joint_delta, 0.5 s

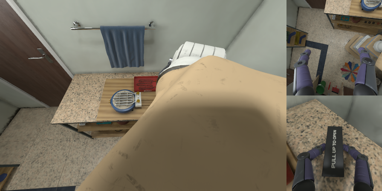R joints -1 12 52 42 30 -14 127, 65 -721 29, -18 -74 -64, -97 23 0, 40, tips 0 -29 146, 0 28 146. L joints 16 136 27 143 -43 37 -139, 300 275 591, 38 -20 -90, -71 -69 -15, 126, tips 0 75 146, 0 -74 147. Torso joints 707. Base. Head -63 55. Camera 69 -65 787, 25 -51 -82, -89 -46 1

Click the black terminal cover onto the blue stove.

R471471501607509439470483t500527490i500461483 L501500500501500500500500 B500500500 E501500
